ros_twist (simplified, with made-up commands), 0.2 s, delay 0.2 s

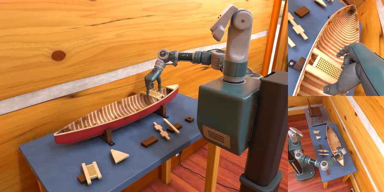R 608 -152 138, 1 1 -100, 0 100 1, 56, tips 15 -2 124, 15 95 125, 6 44 74, -10 40 66, -21 39 60. Base. Camera -299 711 650, 69 -60 -40, -66 -75 -3

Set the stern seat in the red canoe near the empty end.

twist: {linear: {x: -0.002, y: 0.000, z: 0.049}, angular: {x: 0.00, y: 0.00, z: 0.00}}
gripper: {position: 0.056}
thumb: {thumb_x: 0.000, thumb_y: 0.000, thumb_z: 0.000}
index: {index_x: 0.000, index_y: 0.000, index_z: 0.000}
middle: {middle_x: 0.000, middle_y: 0.000, middle_z: 0.000}
ring: {ring_x: 0.000, ring_y: 0.000, ring_z: 0.000}
little: {little_x: 0.000, little_y: 0.000, little_z: 0.000}
cmd_vel: {linear: {x: 0.000, y: 0.000}, angular: {z: 0.00}}
